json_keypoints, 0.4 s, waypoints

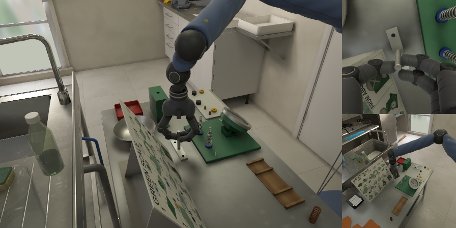R 913 -255 69, 0 0 -100, -94 34 0, 3, tips 0 -16 158, 15 12 160, -15 9 159. Base. Camera 1149 415 650, -25 -79 -55, -95 32 -3
{"arm": {"points": [912.3, -254.5, 188.5, 923.6, -258.5, 68.6, 901.5, -250.6, 68.5], "thumb": [0.0, -15.6, 158.4], "index": [15.2, 11.5, 160.4], "middle": [-15.2, 9.2, 159.0]}, "base": [0.0, 0.0, 0.000]}

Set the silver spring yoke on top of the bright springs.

{"arm": {"points": [908.1, -254.7, 208.7, 917.8, -258.1, 88.8, 898.9, -251.4, 88.7], "thumb": [0.0, -9.4, 155.5], "index": [15.2, 5.2, 157.6], "middle": [-15.2, 7.2, 158.1]}}
